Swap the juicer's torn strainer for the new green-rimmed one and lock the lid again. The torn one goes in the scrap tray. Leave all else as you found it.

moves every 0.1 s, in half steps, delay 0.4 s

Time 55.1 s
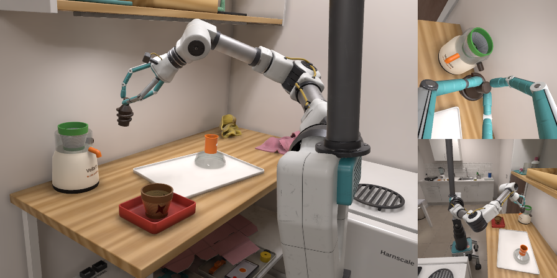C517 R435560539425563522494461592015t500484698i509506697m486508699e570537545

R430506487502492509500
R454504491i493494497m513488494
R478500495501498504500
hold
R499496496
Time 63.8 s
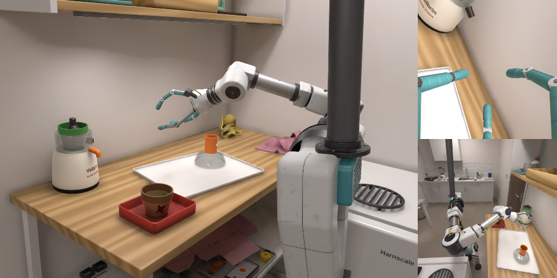C517 R472585571423550540518457588073t500457699i537522700m463521699e616563539

R614530552503514507500
R606526549505514506500e570540431
R592522544505512506500e558536438
R569516532504510505500e538526454
R546510522e525514470
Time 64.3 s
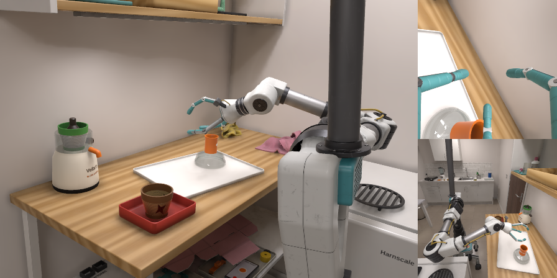C517 R497592584425544550530455584073t500457699i537522700m463521699e636574525

R525504508e515506483
R510500502e505506493
Re503502498
hold
hold
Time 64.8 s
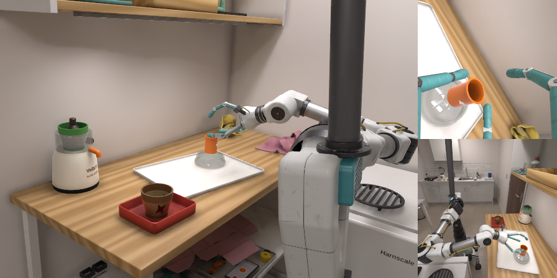C517 R512595592427541555536454581073t500457699i537522700m463521699e645580515

R496504501
R491514505
R485530510
R482540512
R483540508
R489530506
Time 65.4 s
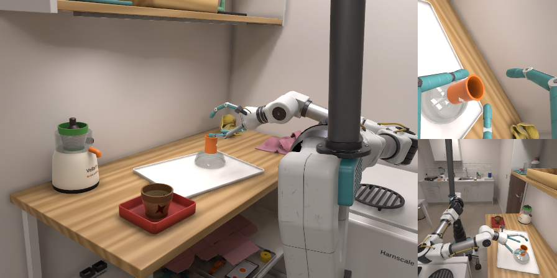C517 R512596592427541556537454581073t500457699i537522700m463521699e645580515

R494516499
R498506497
hold
Rt500502500i498499500m502499500
Rt500508500i493496500m507496500
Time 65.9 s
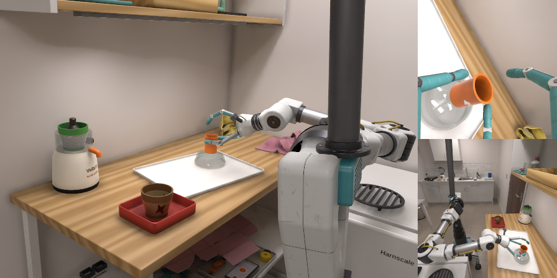C517 R509604595427541556537454581073t500457699i537522700m463521699e643579518

Rt500512500i490494500m510494500
Rt500512500i489494500m510494500
Rt500511500i489494500m510494500
Rt500501500i499499500m502498500
R500496497t500504498i497498498m507494497
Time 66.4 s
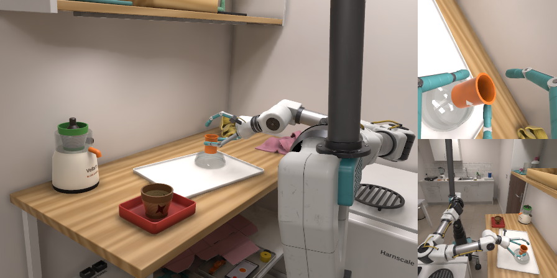C517 R509605595427541556537454581062t500463699i533519700m467519699e643578518

Rt500508498i493496497m513490496
Rt500510498i491495497
Rt500511498i493496499m512490497
Rm511488497
hold
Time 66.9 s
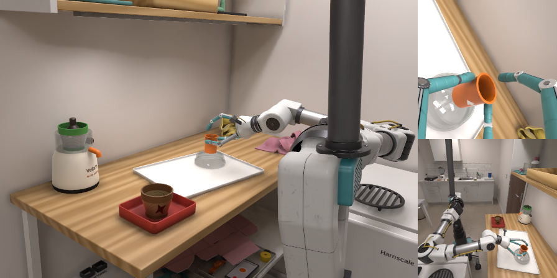C517 R509605595427541555537454581047t500469699i522513698m472517700e643578518

hold
hold
hold
R499496496m510486497
R498496497
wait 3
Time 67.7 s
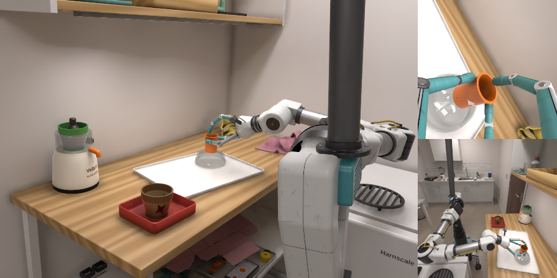C517 R509605595427541555537454581039t500470699i514508697m474518699e643578518

R502484496e497508500
R499470496
R493446491
R482428487501496502500
R460414473500490500500
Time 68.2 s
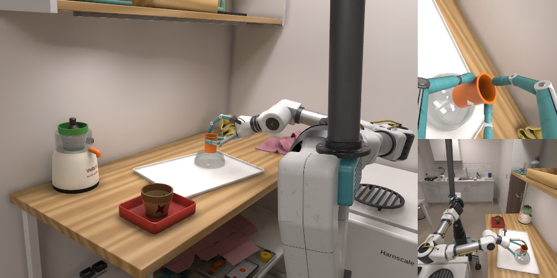C517 R508605595427541555537454581039t500470699i514508697m473518700e643579518

R440412463500486500500
R425410455502482499500e452474546
R417410451501480502500e448478547
R416408449501480502500
R416406449501480502500
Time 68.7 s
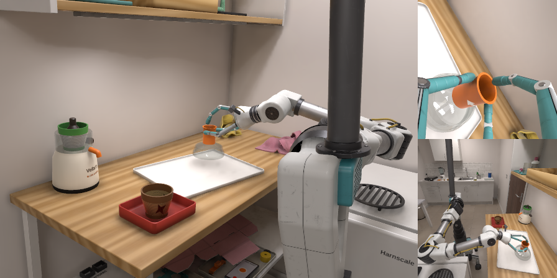C517 R504592593426541553534455582039t500470699i514508697m472518700e639576522

R416408449500480500500
R413408449500480500500
R413412449500478500500
R409416447501478502500m510486497
R407422444501478502500
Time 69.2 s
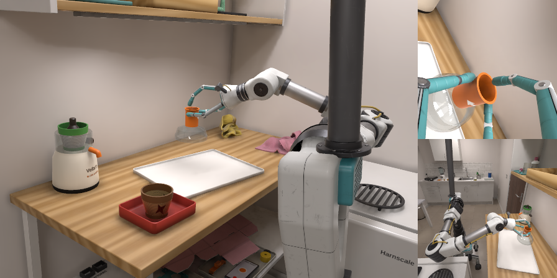C517 R486573582419540542522454586039t500470699i514508697m472518700e626569533

R404428444501476502500
R400438442500476500500
R396448440500476500500
R392456438501474502500e408456517
R390464437501474502500e409460514
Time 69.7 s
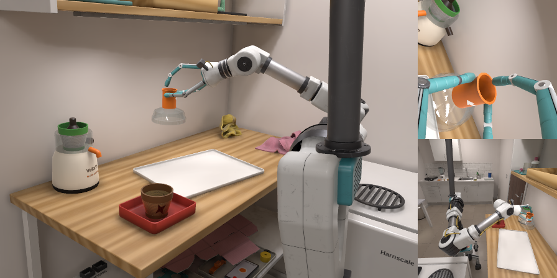C517 R465555571413540528507454589040t500470699i514508697m471517700e608558542

R389472438501474502500e408462510
R388482436501474502500
R386492435501474502500
R386500435501472502500
R386506435500472500500
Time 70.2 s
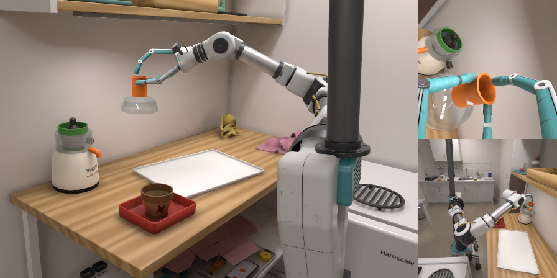C517 R442546558409541511490454588040t500470699i514508697m471517700e587548546

R389508438500474500500
R398508443500476503500m512487496
R413508449500480503500
R435506460500486503500
R456500471501490502500e453502489
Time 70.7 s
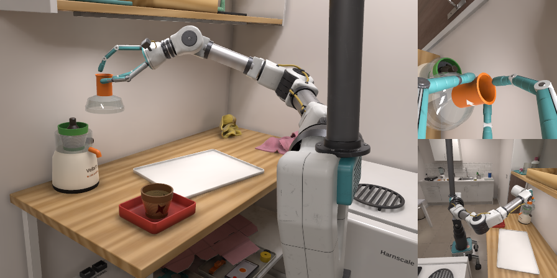C517 R416545543409541492472454584040t500470699i514508697m471517700e563545546

R478498482e472502494
R493496491e490502498
hold
hold
hold
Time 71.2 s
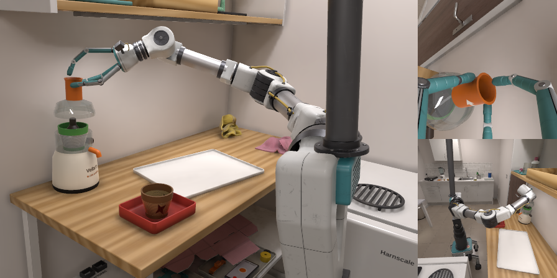C517 R400547534411541480462454580040t500470699i514508697m471517700e549546544

hold
hold
hold
R503498498
hold
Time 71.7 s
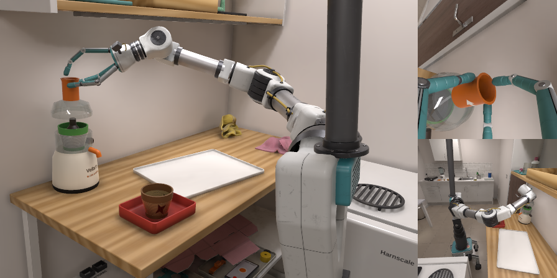C517 R399547534411540480461454580040t500470699i514508697m471517700e549546544

hold
R502496496
R502496496499500498500
hold
R502500496500500500500
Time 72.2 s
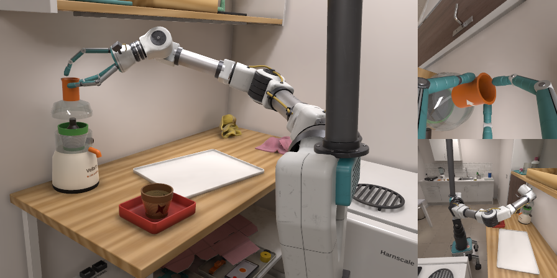C517 R399548534411540480461454580040t500470699i514508697m471517700e549546544

R503510495
R503524495
R503540495501500502500
R502548493
R501548494
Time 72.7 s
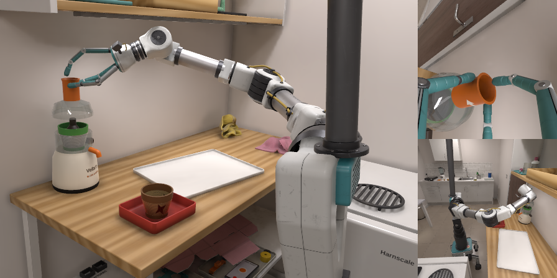C517 R399548534411541480461454580040t500470699i514508697m471517700e549547544

R502540496
R502530496
R503522498
R502516496
R502512496
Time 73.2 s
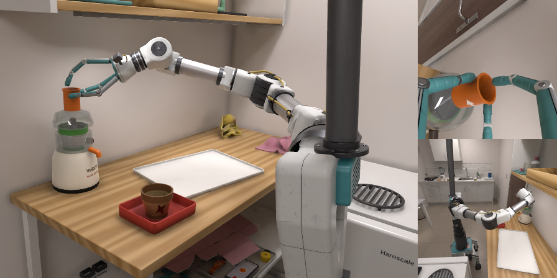C517 R400557534411540480462454580040t500470699i514508697m471517700e551552545

hold
hold
hold
hold
Rt500509498m513488496
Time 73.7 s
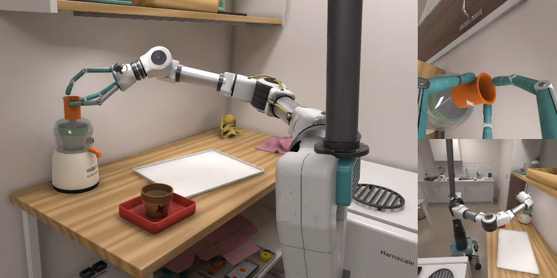C517 R400562534411540480462454580040t500470699i514508697m471517700e552554545

R501496494500502500500t500517496i491495496m523482492
R501496494500506500500t500527492i479488490m535475485
R502498493500512500500t500530490i478487489m537472483
R502498493502522499500i487492493m535470483
R502498490502530499500i497498499m534467483
R500496487502538499500t500526492i501501502m533466483e510424490
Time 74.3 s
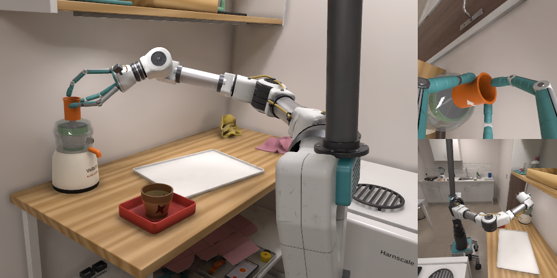C517 R400563533410540481462454580030t500471699i503502692m474518699e552553545

R502498486503542500500e502410480
R502498486503544500500e492406473
R501500489502546499500
R498496491500546500500
R497494493500548500500t500527492m532465483
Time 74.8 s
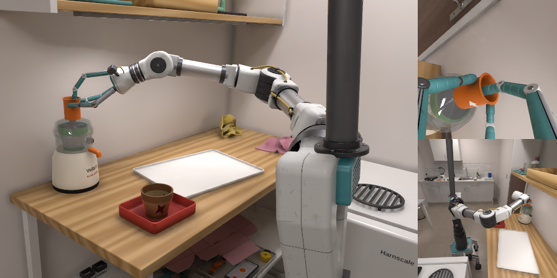C517 R399563533409541501481454587032t500473698i492495687m475521699e554541544

R497494493500548500500
R497496493502548499500
R497496490503548500500
R497496490503548500500
R497496490503546500500e423470446
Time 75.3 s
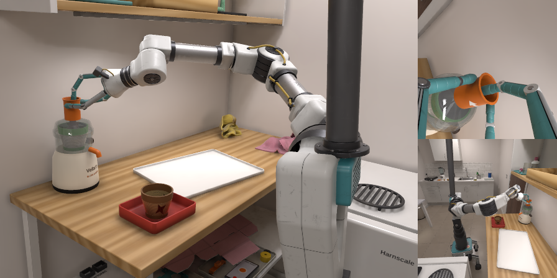C517 R399563533414541531511454588032t500473698i492496688m475520699e546527537

R495496491503546500500m532464483
R495498491502546499500
R495498491502546499500
R495500491502546499500
R495498491502546499500
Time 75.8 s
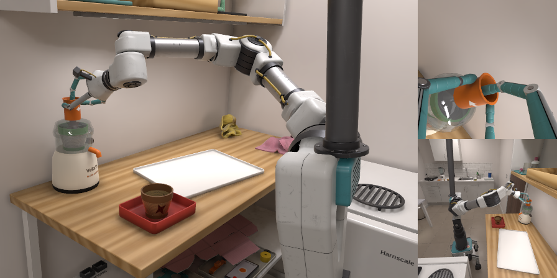C517 R399563534430540559540454579032t500473698i492496688m475520699e531520527

R495498494502546499500
R495498494502546499500
R493498495503544500500m532463482
R495498494503538500500
R496498495503532500500
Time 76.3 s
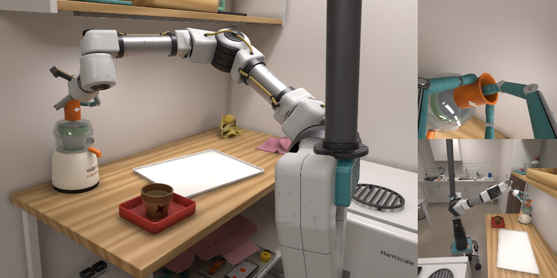C517 R399563534454540579564453561032t500473698i492496688m475520699e513519512

R499496496502524499500
R499496496502520499500
R499496496502516499500
R499496496502516499500
R500496497500514500500
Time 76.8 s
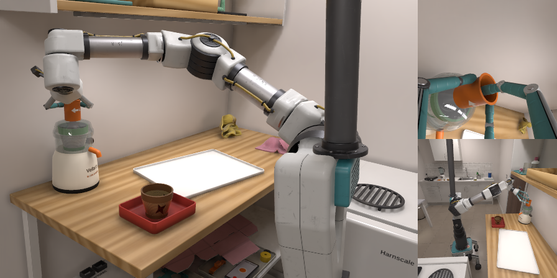C517 R399564534478540589579453540033t500473698i492496688m474519699e500522498

R499496496500514500500m532463482
R500496497500514500500
R499496496502512499500
R502496496502510499500
hold
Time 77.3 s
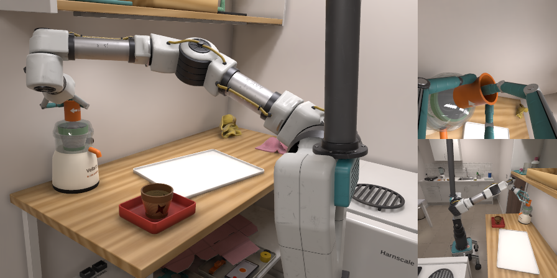C517 R399564534489540591583453531033t500473698i492496688m474519699e494525491

hold
Rm531462482
hold
hold
R502498496500500500500t500514497m518484494
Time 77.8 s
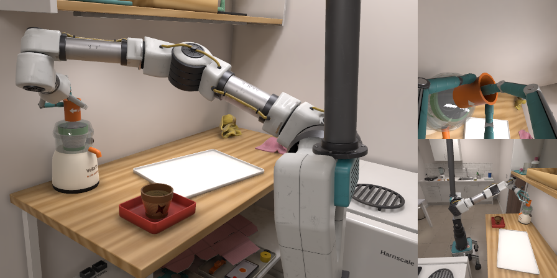C517 R399564534495540592585453525033t500472698i492496688m474519699e491527487

Rt500501500m501500500
Rt500499500i501501500m499500500
Rt500499500i502501500m499500500
Rt500499500i503501501m499500500
Rt500498500i503501501m498500500
Rt500490500i517510506m492502500
Rt500482500i531518509m487504500
Rt500487501i534520509
Rt500496501i524514505m496501500
Rt500503501i513507502m501499500
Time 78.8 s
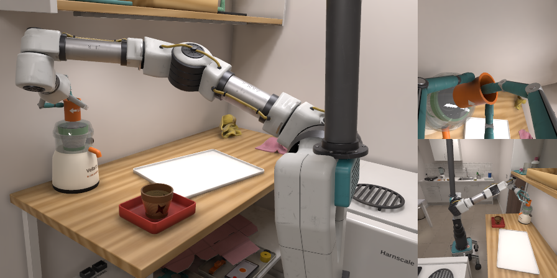C517 R399564534495540592585453525035t500466699i499499690m469521700e491528487

Rm503498500
R503496498500498500500t500502500i503502500
R503496498500494500500
R506496498500486500500m501499500
R506496498500476500500
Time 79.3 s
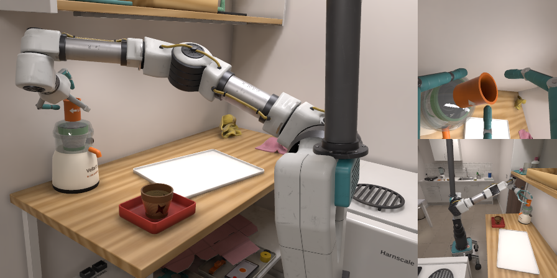C517 R399564534495540592585453525074t500456700i536520699m461523700e491528487

R509496498500466500500
R512496498500460500500
R512496498498456501500
R512496498498454501500
R512496498500452500500
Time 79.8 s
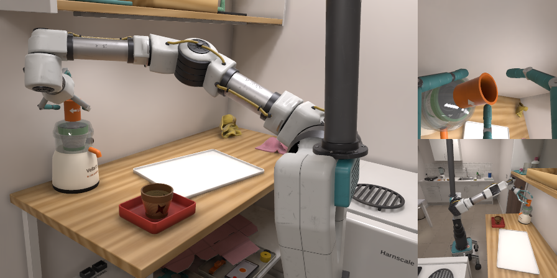C517 R399563534483540590581453536074t500457700i537522699m462522700e497524495

R511498501500452500500
R511498501500452500500
R511498501499454498500
R510498500499452498500
R508496501500452500500
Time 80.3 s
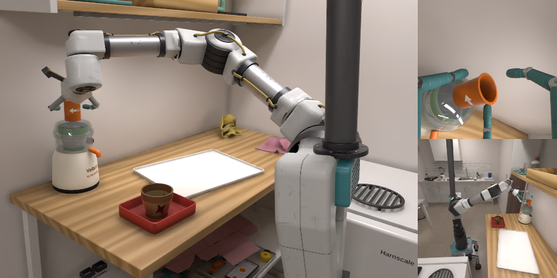C517 R399563534453539579564453561074t500457700i537522699m463522700e514518513

R508496504500452500500
R508496507500452500500e580528559
R507498505500452500500e579532554
R507498505500452500500e574534548
R507500505500452500500e572540545
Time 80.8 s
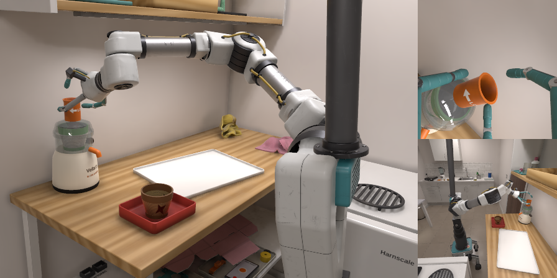C517 R400564534431540560541453578074t500457700i537522699m463522700e529520525

R505498506500452500500e564540538
R505498506498452501500e556544535
R505496506498452501500
R502494506498452501500
R502494509501452502500
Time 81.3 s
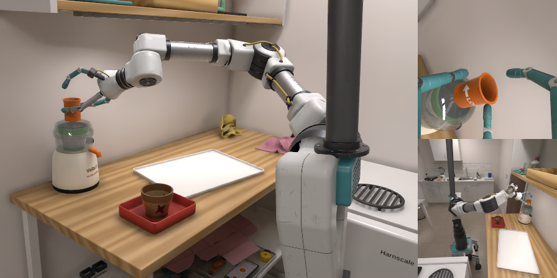C517 R400564533413541529507453588074t500457700i537522699m463522700e548527538

R499494508501454502500
R501496507501458502500
R502494503500464503500
R503494498501472504500
R502496496501482504500
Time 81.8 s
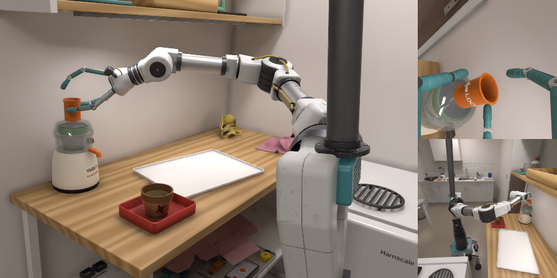C517 R400564534409541497477454586074t500457700i537522699m463522700e554541544

hold
R501496494
hold
Rt500506500i495497500m505497500
Rt500511500i490494500m510494500
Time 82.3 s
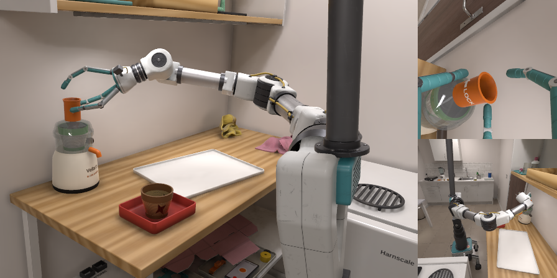C517 R400563534410540480462453580074t500457700i537522699m463522700e553552545

Rt500512500i490494500m510494500
Rt500512500i490494500m511494500
Rt500512500i490494500m500500499
Rt500506498i494497498m508494497
Rt500516494i483490493m524484492
Rt500526490i473484487m538476485
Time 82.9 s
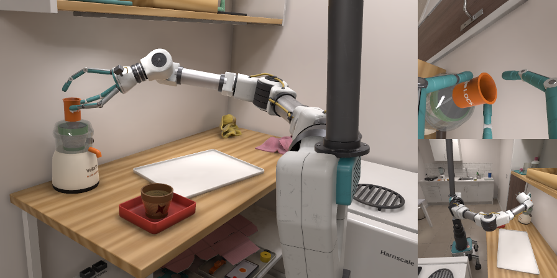C517 R400563534410540480462453580052t500468700i528516699m470518700e553552545

Rt500529490i474485488m539475484
Ri486492494m537473485
Ri498499500m535470484
Rt500526492i502501502
hold
